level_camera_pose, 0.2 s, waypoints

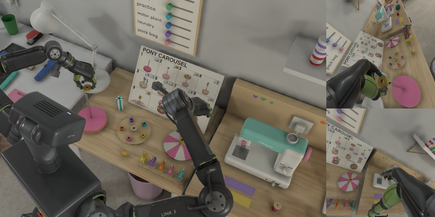R 124 968 721, 0 100 0, 72 0 69, 96, tips 15 -12 123, 21 106 124, 4 106 125, -13 107 122, -28 104 102. L -297 1132 1012, 0 100 0, -100 0 -2, 20, tips 15 -22 124, 14 -69 125, 6 -44 64, -10 -42 57, -22 -41 52. Base. Camera 1329, 2 78 62, 100 -3 0
R531742430500600500572500569096t500500500i500500500m500500500r500500500l500500500 L426783503500600500400500498020t500500500i500500500m500500500r500500500l500500500 B500500500

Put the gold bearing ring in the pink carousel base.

L424785501500600500400500498006t501493499i501507499m500500501r501501500l501500500
